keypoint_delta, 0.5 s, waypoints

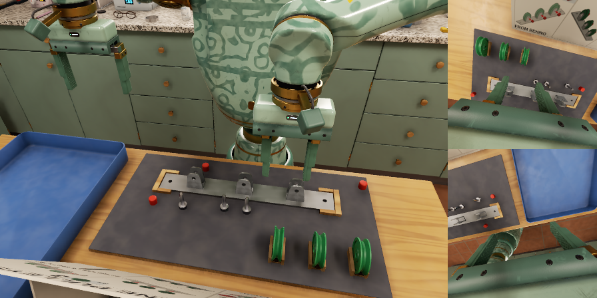R -256 283 568, 0 100 0, -98 0 19, 110. L 94 349 381, -1 99 -11, -98 1 20, 54. Base. Camera 522, -1 62 78, 100 2 0

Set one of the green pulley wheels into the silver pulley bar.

R500500500 L494564472496498487496499487 B500500500
